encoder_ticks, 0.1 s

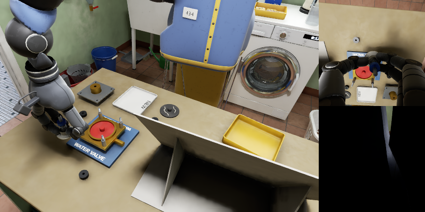R joints 122 30 -123 96 -71 25 -111, 816 -200 113, 0 0 -100, -12 -99 0, 15, tips 0 -19 158, 15 19 160, -15 19 160. Torso joints 581. Camera 1090 160 552, -71 -25 -66, -36 93 3
3437,2391,644,3145,1237,2332,789,15,0,-19,158,15,19,160,-15,19,160,581

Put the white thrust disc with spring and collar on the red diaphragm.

3451,2402,663,3225,1240,2324,858,1,0,-14,156,15,14,158,-15,16,158,581
